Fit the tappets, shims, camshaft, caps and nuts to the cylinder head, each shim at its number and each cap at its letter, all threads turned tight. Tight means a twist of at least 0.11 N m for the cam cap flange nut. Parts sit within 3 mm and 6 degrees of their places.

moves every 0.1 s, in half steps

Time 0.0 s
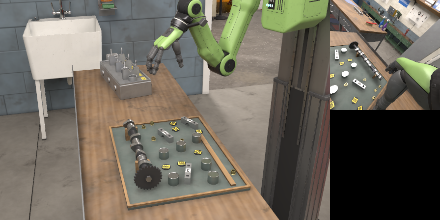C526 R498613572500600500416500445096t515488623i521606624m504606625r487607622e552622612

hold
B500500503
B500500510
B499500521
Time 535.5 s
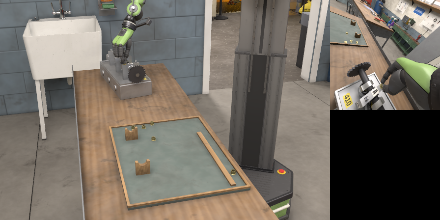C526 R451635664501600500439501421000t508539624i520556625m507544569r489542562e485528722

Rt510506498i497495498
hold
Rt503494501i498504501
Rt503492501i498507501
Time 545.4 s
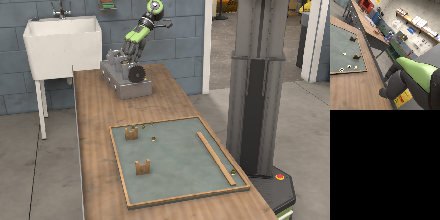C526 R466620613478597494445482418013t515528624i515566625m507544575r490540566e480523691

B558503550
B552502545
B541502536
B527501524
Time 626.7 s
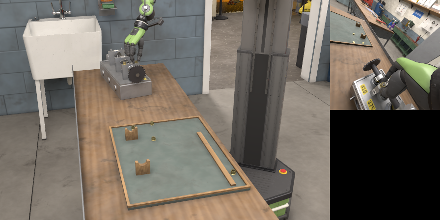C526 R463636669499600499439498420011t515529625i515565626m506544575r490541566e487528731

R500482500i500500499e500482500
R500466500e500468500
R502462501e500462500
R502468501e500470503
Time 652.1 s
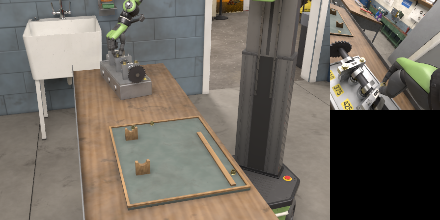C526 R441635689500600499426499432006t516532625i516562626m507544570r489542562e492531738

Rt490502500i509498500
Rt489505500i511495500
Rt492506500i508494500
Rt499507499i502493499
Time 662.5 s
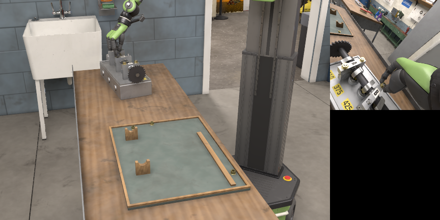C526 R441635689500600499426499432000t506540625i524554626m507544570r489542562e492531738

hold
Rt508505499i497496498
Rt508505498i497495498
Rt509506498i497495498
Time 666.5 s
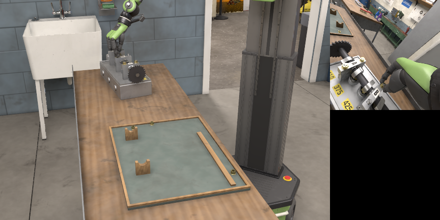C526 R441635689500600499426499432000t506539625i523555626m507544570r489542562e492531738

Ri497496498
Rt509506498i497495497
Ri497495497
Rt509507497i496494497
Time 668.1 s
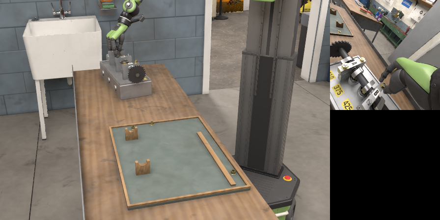C526 R441635689500600499426499432000t504538625i527556625m507544570r489542562e492531738

Rt507509499i495491498
Rt508506500i496494499
Rt508505499
Ri497496498
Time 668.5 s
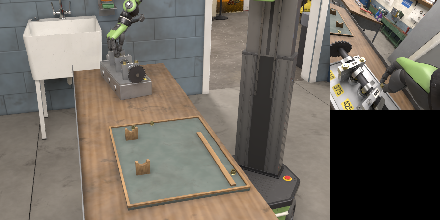C526 R441635689500600499426499432000t506539625i524554626m507544570r489542562e492531738

Rt509506498i497496498
Rt509506498i496495497
Rt509507498i496495498
Ri496494497
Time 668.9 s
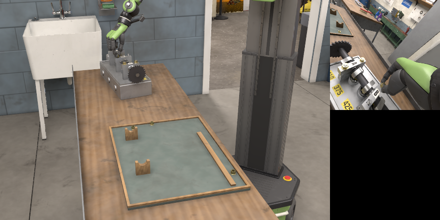C526 R441635689500600499426499432000t510536625i520557626m507544570r489542562e492531738

Rt508508497
R502500501
Rt504500499i499500500
Rt503497500i499503500
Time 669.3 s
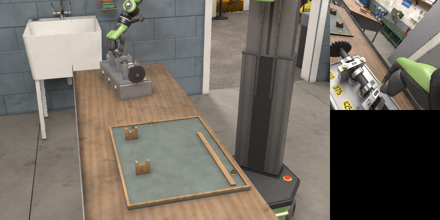C526 R441635689500600499426499432002t515535624i516560626m507544570r489542562e492531739

Rt502495500i499504500
Rt498496500i501503500
Rt492499500i506500500
Rt489503500i510497500
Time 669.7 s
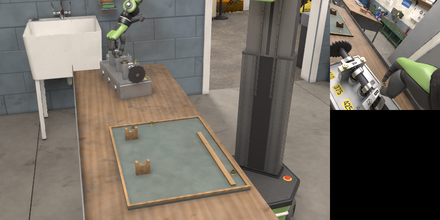C526 R441635689500600499426499432008t513531624i517563626m507544570r489542562e492531739

Rt489506500i510495500
Rt495507500i506494500
Rt501508500i500493499
Rt507509499i496491498
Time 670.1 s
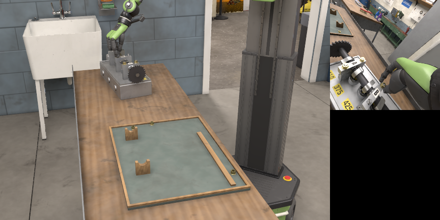C526 R441635689500600499426499432000t505539625i526555626m507544570r489542562e492531739

Rt507509498i495491497
Rt508505499i497495498
Ri497496498
Rt509505499i497496498
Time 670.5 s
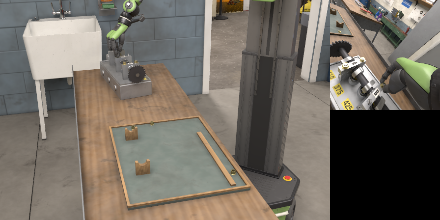C526 R441635689500600499426499432000t506539625i523555625m507544570r489542562e492531739

Ri497495498
Rt509506498i496494498
Rt509507497i496494497
Ri496493497
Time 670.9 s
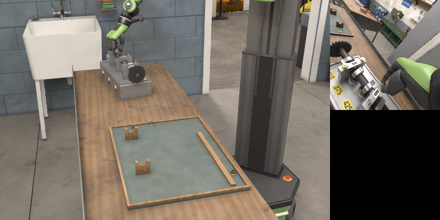C526 R441635689500600499426499432000t511537625i519558626m507544570r489542562e492531738

Rt508508497
hold
Rt503498500i499502500
Rt501495500i499504500
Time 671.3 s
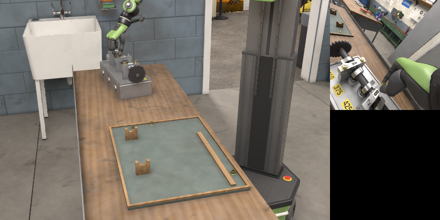C526 R441635689500600499426499432003t516535624i516561626m507544570r489542562e492531739

Ri500504500
Rt495497500i505501500
Rt490502500i509498500
Rt488505500i511495500
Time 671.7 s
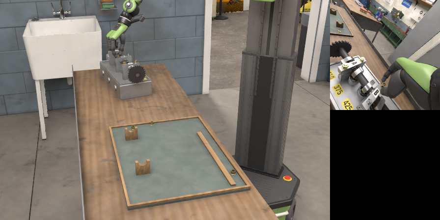C526 R441635689500600499426499432006t509532625i522562626m507544570r489542562e492531739

Rt492507500i507494500
Rt499507500i502493499
Rt505509499i497492498
Rt507509499i495491498
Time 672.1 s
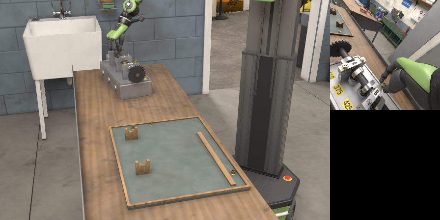C526 R441635689500600499426499432000t505539625i525554625m507544570r489542562e492531739

Rt508506499i496495498
hold
Rt508505499i497496498
Rt508505498i497495498
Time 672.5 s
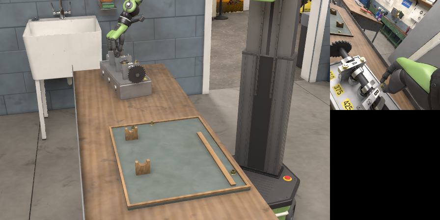C526 R441635689500600499426499432000t507538625i523555625m507544570r489542562e492531739

Rt509506498i496495498
Rt509506498
Ri497493497
Rt508508497i497492497
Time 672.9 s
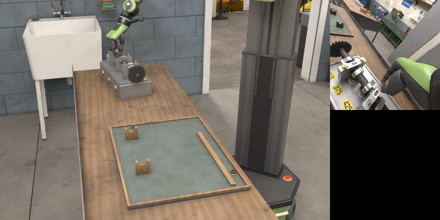C526 R441635689500600499427499432000t512536625i518558626m507544570r489542562e492531738

hold
Rt504499500i498501500
Rt502496500i499503500
Rt501495500i499504500
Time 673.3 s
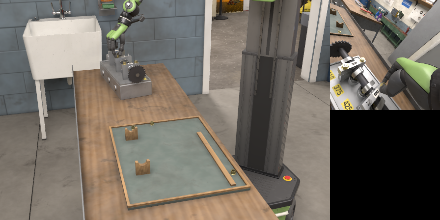C526 R441635689500600499426499432003t516534625i515561626m507544570r489542562e492531739

Rt497497500i503502500
Rt492500500i508500500
Rt489504500i511496500
Rt490506500i510495500
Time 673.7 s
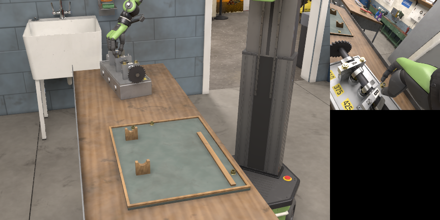C526 R441635689500600499426499432006t509532625i523562626m507544570r489542562e492531739

Rt496507499i504494499
Rt502508499i498492498
Rt507509499i495491498
Rt508506500
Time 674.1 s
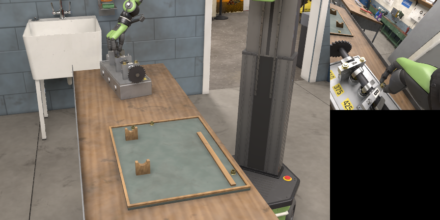C526 R441635689500600499426499432000t506540624i524554625m507544570r489542562e492531739

Ri497495499
Rt508505499i497496498
hold
Rt508506498i496495497
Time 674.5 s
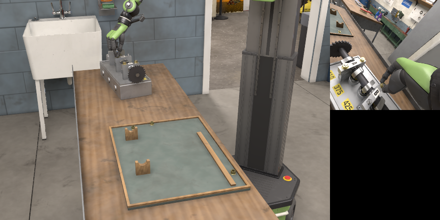C526 R441635689500600499426499432000t508538625i522556626m507544570r489542562e492531738

Rt509506497i496494497
Rt509507497i496494497
Rt509507497i497493497
Ri498492498
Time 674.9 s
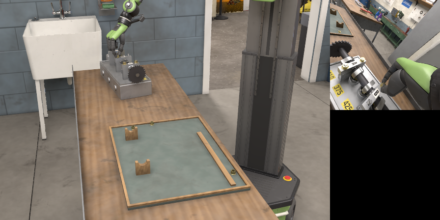C526 R441635689500600499427499432001t513536624i517559626m507544570r489542562e492531738

Rt504500500i498500500
Rt502497500i499502500
Rt501495500i499504499
Rt499496500i501503499
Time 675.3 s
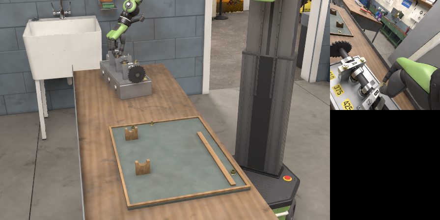C526 R441635689500600499426499432006t516533624i515562625m507544570r489542562e492531739

Rt494498500i506501500
Rt490503500i510498500
Rt489506500i511495500
Rt493507500i506494500
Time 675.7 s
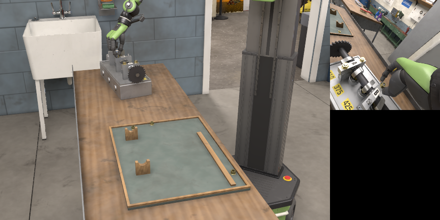C526 R441635689500600499426499432003t505535625i526560625m507544570r489542562e492531739

Rt500507499i501493499
Rt505509499i496491498
Rt507509499i495491498
Rt507505500i496495499
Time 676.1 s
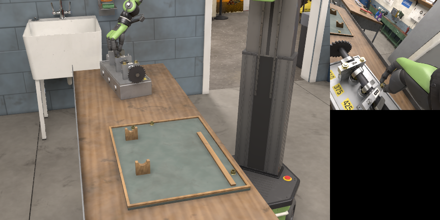C526 R441635689500600499426499432000t506540624i524554625m507544570r489542562e492531739

Rt508505500
Rt508505499i497496498
Rt509505498i497495498
Rt509506498i496495498
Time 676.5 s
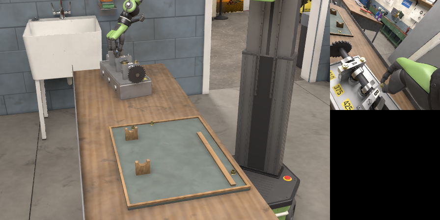C526 R441635689500600499426499432000t508538625i522556626m507544570r489542562e492531738

Rt509506497i496494497
Rt509507497
Rt508508497i498492497
hold
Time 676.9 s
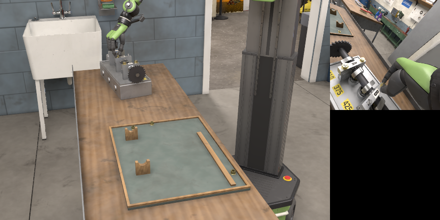C526 R441635689500600499427499432001t514536624i516559626m507544570r489542562e492531738

Rt503499500i499501500
Rt502496500i499504500
Rt501495500
Rt496497500i503502500
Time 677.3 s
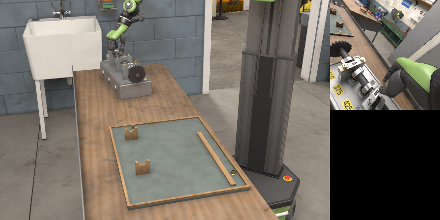C526 R441635689500600499426499432007t516532624i515563626m507544570r489542562e492531739

R500500500t491500500i508499500
Rt488504500i511496500
Rt491507500i509494500
Rt497507500i503493499
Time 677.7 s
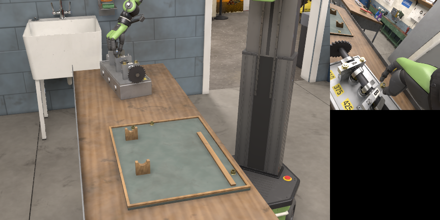C526 R441635689500600499426499432001t504536625i527559626m507544570r489542562e492531738

Rt504509499i498492498
Rt507509499i495491498
Rt508506500i496494499
Ri497495499
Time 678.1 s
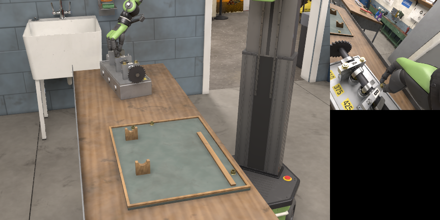C526 R441635689500600499426499432000t506539625i524555626m507544570r489542562e492531738

Rt508505499i497495498
Ri497495497
Rt509506497i496495497
Rt509506497i496494497
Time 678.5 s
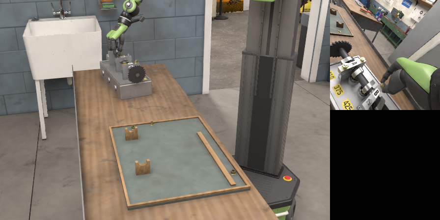C526 R441635689500600499427499432000t509537625i520557626m507544570r489542562e492531738

Rt509507497i496494497
Rt508508497
hold
Rt503500500i499500500
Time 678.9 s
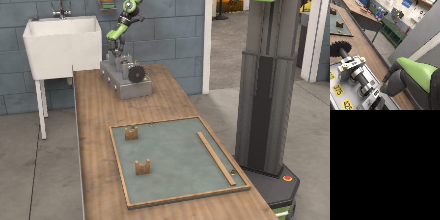C526 R441635689500600499426499432001t514536624i516559626m507544570r489542562e492531738

Rt502496500i499503500
Rt502495500i499504500
Rt499496500i502502500
Rt493499500i506500500
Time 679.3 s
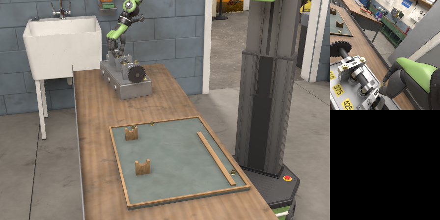C526 R441635689500600499426499432008t515531624i517563626m507544570r489542562e492531738

Rt489503500i510497500
Rt489506500i510495500
Rt494507500i505494500
Rt501508500i500492499
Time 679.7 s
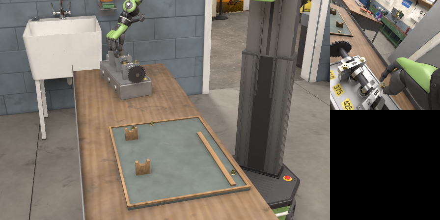C526 R441635689500600499426499432001t504536625i527559626m507544570r489542562e492531738

Rt506509499i496491498
Rt508509499i496491498
Rt508505499i497495498
Ri497496498
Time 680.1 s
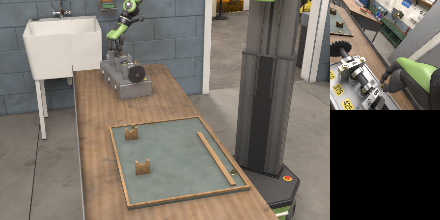C526 R441635689500600499426499432000t506539625i524554626m507544570r489542562e492531738

Rt508505499i496496498
Rt509505498
Rt509506498i496495498
Rt509507497i496494497
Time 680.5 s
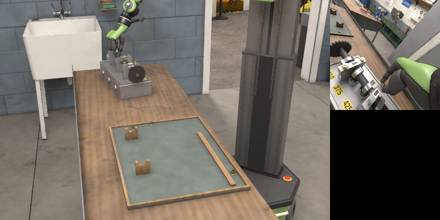C526 R441635689500600499426499432000t510537625i520558626m507544570r489542562e492531738

Rt508508497i496493497
Rt508508497
hold
Rt503498500i500502500
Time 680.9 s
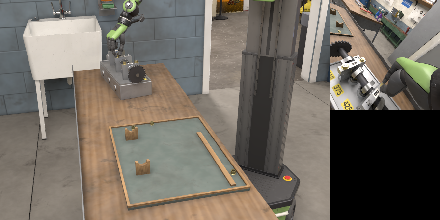C526 R441635689500600499426499432001t515536624i516559626m507544570r489542562e492531738

Rt502495500i500504500
Rt499495500
Rt495497500i504501500
Rt490502500i509498500
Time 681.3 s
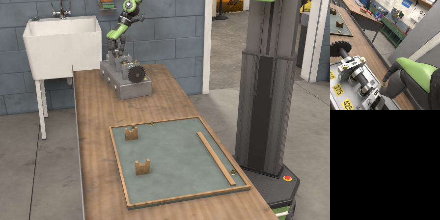C526 R441635689500600499426499432008t513531624i518563626m507544570r489542562e492531738

Rt488505500i511495500
Rt492507500i508494499
Rt499507500i502493499
Rt505509499i497492498
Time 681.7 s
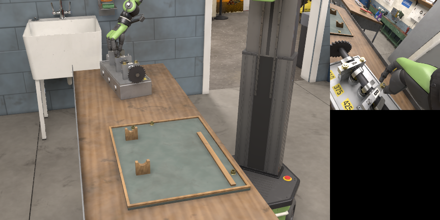C526 R441635689500600499426499432000t505538625i527556625m507544570r489542562e492531738

Rt508509499i495491498
Rt508506500i496495499
Rt507505499
Rt508505499i497496498
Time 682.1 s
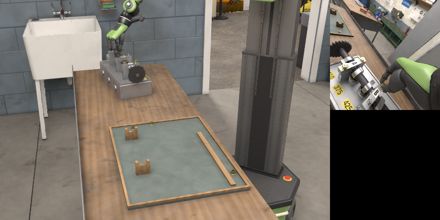C526 R441635689500600499426499432000t507539625i523555626m507544570r489542562e492531738

Rt508505498i496495497
Rt509506498
Ri496494497
Rt509507497i497493497
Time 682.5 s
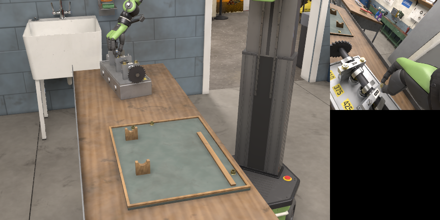C526 R441635689500600499426499432000t510536625i519558626m507544570r489542562e492531738

Rt508508497
hold
Rt503499500i498500500
Rt502496500i498503500
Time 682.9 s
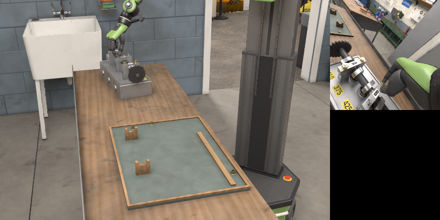C526 R441635689500600499426499432002t514536624i517559626m507544570r489542562e492531738

Rt502495500i499504500
Rt498497500i503503500
Rt492500500i507500500
Rt488504500i510496500
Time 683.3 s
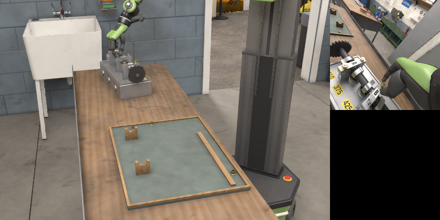C526 R441635689500600499426499432007t511532625i520563626m507544570r489542562e492531738

Rt489506500i509494500
Rt496507500i504494499
Rt503508499i499492498
Rt508509499i496491498
